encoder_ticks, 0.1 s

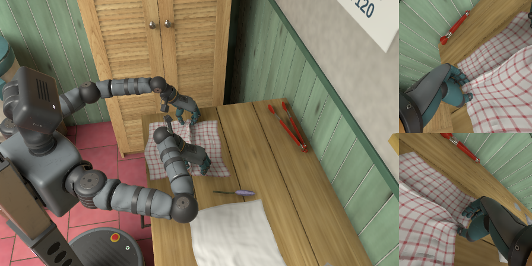R joints 91 70 -84 129 58 -103 99, 405 -295 875, -1 0 -100, 68 -73 -1, 35, tips 15 21 125, 21 69 127, 4 73 127, -13 71 123, -29 73 111. L joints 90 -5 -83 48 82 -58 6, 562 -136 875, 0 0 -100, -68 73 0, 27, tips 15 -26 124, 21 -66 126, 4 -69 127, -14 -71 124, -29 -70 110. Torso joints 606. Camera -163 -738 1879, 53 39 -75, 60 -80 0
3081,2849,1087,3511,2705,875,3177,35,15,21,125,21,69,127,4,73,127,-13,71,123,-29,73,111,3077,1992,1100,2591,2980,1384,2121,27,15,-26,124,21,-66,126,4,-69,127,-14,-71,124,-29,-70,110,606

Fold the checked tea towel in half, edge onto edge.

3082,2852,1088,3513,2705,875,3176,50,15,14,125,21,79,125,4,80,125,-12,80,121,-27,81,109,3077,1993,1100,2594,2980,1384,2123,41,15,-19,124,21,-74,126,4,-74,126,-13,-75,122,-28,-76,109,606
